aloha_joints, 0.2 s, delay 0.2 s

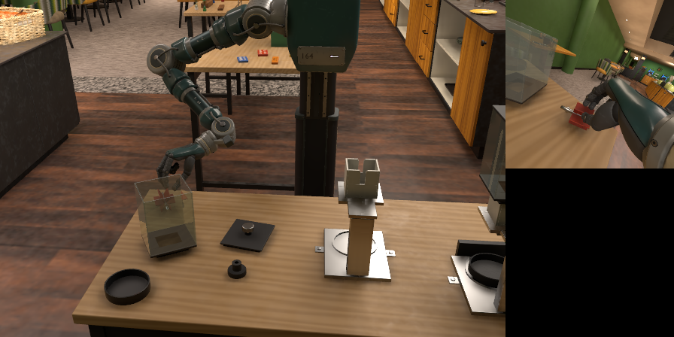R joints -11 67 -46 123 -32 -90 136, 368 -375 68, 50 -26 -83, 42 -77 49, 12, tips 15 34 124, 24 60 126, 7 60 125, -10 40 66, -21 39 60. Torso joints 757. Base. Camera 1563 112 749, -88 -18 -45, -19 98 -2
[-0.188, 1.174, -0.801, 2.145, -0.566, -1.567, 2.371, 0.12, 0.015, 0.034, 0.124, 0.024, 0.060, 0.126, 0.007, 0.060, 0.125, -0.010, 0.040, 0.066, -0.021, 0.039, 0.060, 0.757, 0.000, 0.000, 0.000]

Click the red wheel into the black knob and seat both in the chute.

[-0.181, 1.150, -0.804, 2.081, -0.579, -1.524, 2.385, 0.12, 0.015, 0.033, 0.124, 0.024, 0.060, 0.125, 0.007, 0.061, 0.125, -0.010, 0.040, 0.066, -0.021, 0.039, 0.060, 0.757, 0.000, 0.000, 0.000]
